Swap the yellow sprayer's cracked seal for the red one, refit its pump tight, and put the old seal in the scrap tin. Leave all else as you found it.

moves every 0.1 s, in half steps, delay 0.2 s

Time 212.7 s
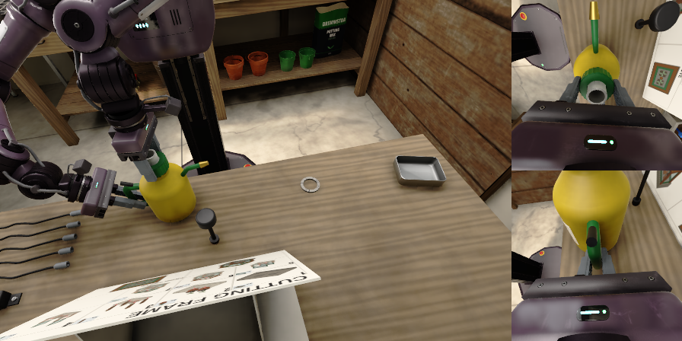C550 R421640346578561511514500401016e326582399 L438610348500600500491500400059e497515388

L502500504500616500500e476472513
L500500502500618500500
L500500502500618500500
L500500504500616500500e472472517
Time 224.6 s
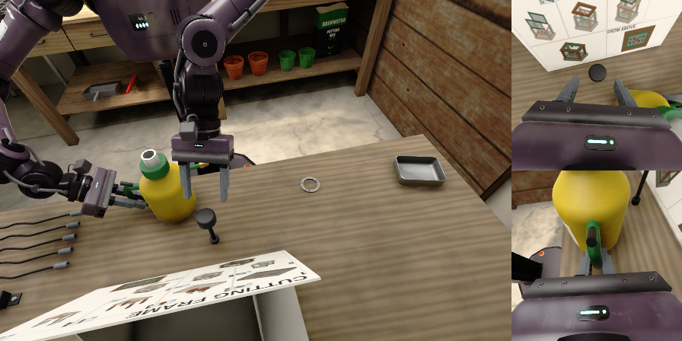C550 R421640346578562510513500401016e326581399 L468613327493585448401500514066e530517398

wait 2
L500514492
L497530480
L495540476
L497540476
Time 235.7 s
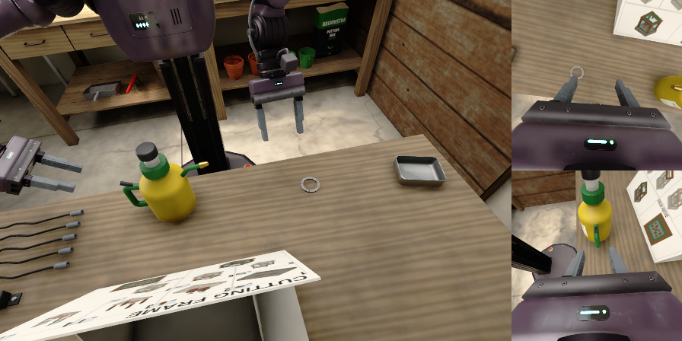C550 R396609343578562510513500401045e313563405 L513606364513588453404500473072e561527440

Re502496496 L532566501498492498500e502536504
L514570494e502524490
L504570494e500522484
L502566496500500500500e496520482
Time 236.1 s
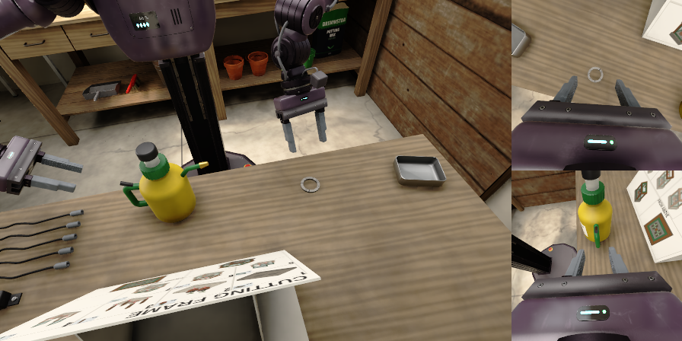C550 R396609343578562510513500401045e313562405 L527619366519587454408500462072e564538449

L502552496
L502534496
L500516500
hold
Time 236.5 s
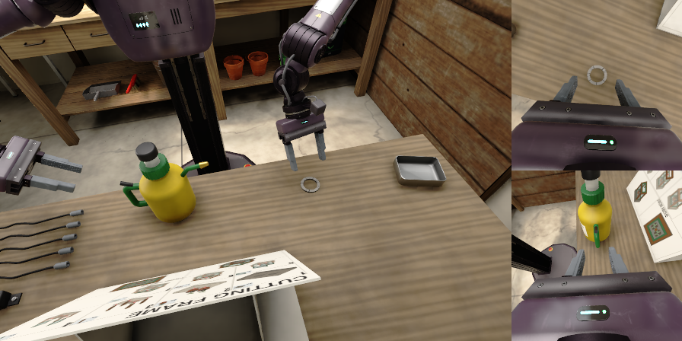C550 R396609342578562510513500401045e313562405 L528634364520587454408501462072e564542445

hold
L500498502
hold
hold
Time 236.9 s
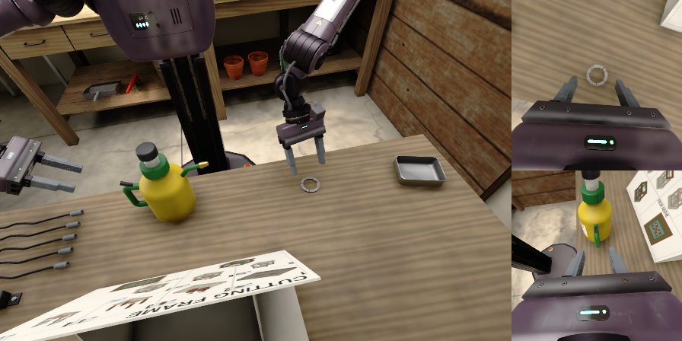C550 R396610343578562510513500401045e313562405 L528636364520587454408500462072e564543445

hold
L498500500
hold
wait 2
L504514494
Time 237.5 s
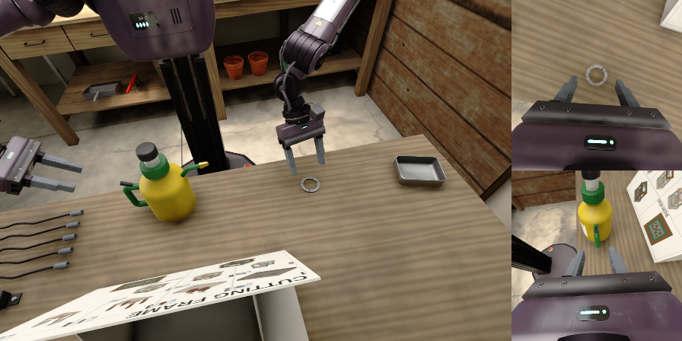C550 R396610343578562510513500401045e313562405 L528636364520587454408500462072e564543444

L508532486
L510542482e495516476
L510540480e495518476
L506530484
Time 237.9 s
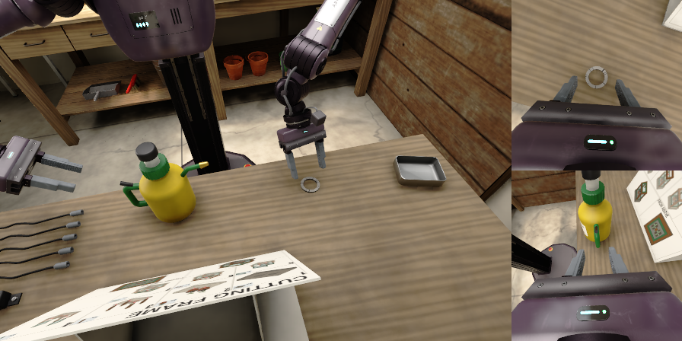C550 R396609343578562510513500401045e313562405 L529640362520587454408500462072e564544442

L504520492
L502508498
hold
hold
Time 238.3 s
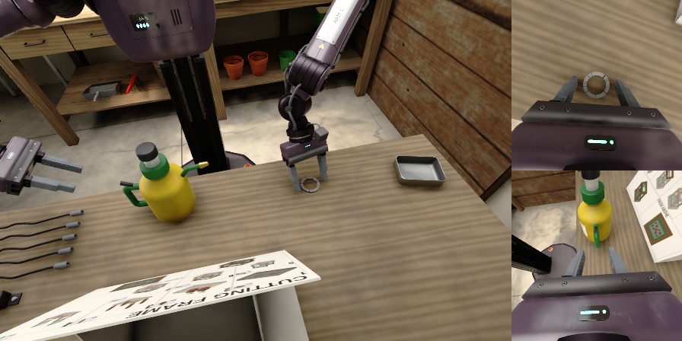C550 R396610342578562510513500401045e313562405 L530647358520587454408500462072e563546438

hold
L500500500500500500460
L500500500500500500460
L502500500500500500460
L502500502500500500460
